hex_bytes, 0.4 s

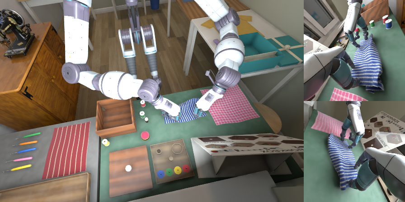R 62 724 371, 0 100 -1, 90 -1 -44, 27, tips 21 25 153, 22 91 155, 9 54 93. L 235 725 399, 1 100 -1, 72 0 70, 25, tips 21 -26 153, 22 -90 154, 8 -54 93. Base. Camera 745, -6 83 56, 100 7 0

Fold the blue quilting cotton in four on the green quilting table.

815817801800800800DDB8058787F580B7917FE8008007E680F7E3818800800800D9780D7997F080E8677F6800800800800800800
